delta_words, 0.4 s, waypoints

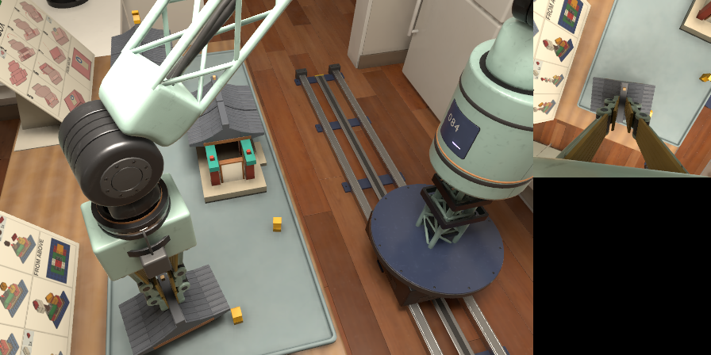R -169 640 287, -1 100 -1, 88 2 47, 15. Camera 771, 0 76 65, 100 0 0

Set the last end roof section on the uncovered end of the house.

R right 19 up 36 away 68 tipaway 1 ccw 35 close 7
